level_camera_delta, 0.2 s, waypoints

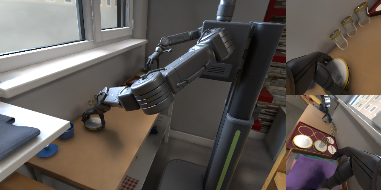R 97 363 1246, 0 100 0, -82 0 -58, 70, tips 13 -2 105, 20 80 106, 6 81 105, -8 34 55, -18 33 50. L -205 492 701, -3 100 3, 88 4 -47, 81, tips 13 10 103, 18 -92 103, 3 -93 103, -11 -89 102, -24 -87 86. Base. Camera 514, 2 43 90, 100 -5 0

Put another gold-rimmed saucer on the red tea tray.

R500500500500500500499t500500500i500500500m500499500r500500500l500500500 L500495500499500501494t500491502i499505502m500502500r500502501l500500500 B500500500
